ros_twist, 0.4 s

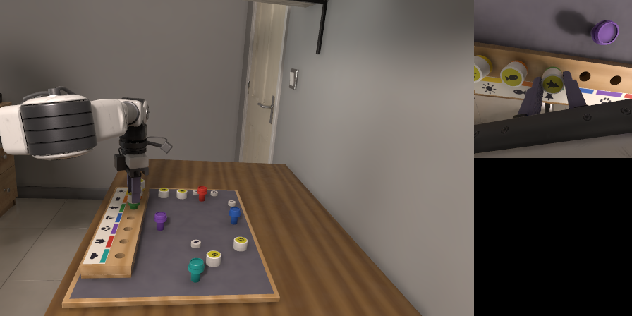R 618 50 77, 1 0 -100, 10 -100 0, 32. Base. Camera 478 -851 459, 41 87 -28, 91 -41 9

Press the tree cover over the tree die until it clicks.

twist: {linear: {x: 0.000, y: 0.000, z: -0.016}, angular: {x: 0.00, y: 0.00, z: 0.00}}
gripper: {position: 0.045}
cmd_vel: {linear: {x: 0.000, y: 0.000}, angular: {z: 0.000}}
